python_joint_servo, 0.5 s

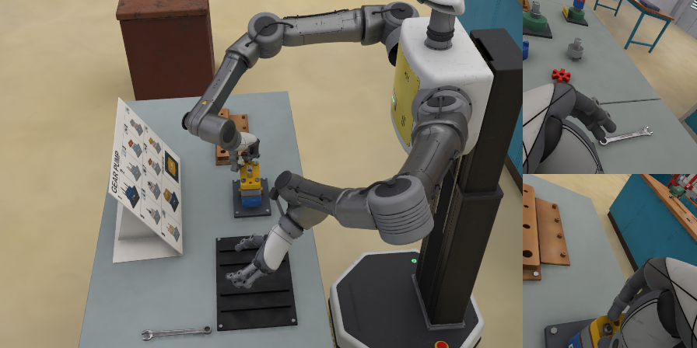R joints 92 19 -101 61 -70 104 6, 568 -31 109, 0 0 -100, -65 -76 0, 9, tips 17 32 122, 18 69 123, 7 46 79, -11 44 70. L joints 80 83 -99 127 -154 72 7, 596 383 157, 76 -27 -59, -18 -96 21, 68, tips 12 -9 134, 26 -93 135, 7 -93 135, -11 -44 71. Torso joints 767. Base. Camera 555 1336 1279, -2 -75 -66, -100 6 -3
right.servo_j([1.606, 0.337, -1.766, 1.068, -1.213, 1.807, 0.097])
right.gripper.move(0.009)
right.move_thumb(0.017, 0.032, 0.122)
right.move_index(0.018, 0.069, 0.123)
right.move_middle(0.007, 0.046, 0.079)
right.move_ring(-0.011, 0.044, 0.070)
left.servo_j([1.403, 1.441, -1.734, 2.210, -2.681, 1.256, 0.130])
left.gripper.move(0.068)
left.move_thumb(0.012, -0.009, 0.134)
left.move_index(0.026, -0.093, 0.135)
left.move_middle(0.007, -0.093, 0.135)
left.move_ring(-0.011, -0.044, 0.071)
torso.move(0.767)
base.move(0.000, 0.000, 0.000)

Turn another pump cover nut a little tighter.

right.servo_j([1.684, 0.335, -1.806, 1.111, -1.143, 1.801, 0.093])
right.gripper.move(0.010)
right.move_thumb(0.016, 0.032, 0.122)
right.move_index(0.018, 0.068, 0.123)
right.move_middle(0.006, 0.047, 0.079)
right.move_ring(-0.011, 0.044, 0.071)
left.servo_j([1.406, 1.445, -1.733, 2.212, -2.679, 1.255, 0.127])
left.move_thumb(0.011, -0.008, 0.134)
left.move_ring(-0.011, -0.043, 0.071)
torso.move(0.765)
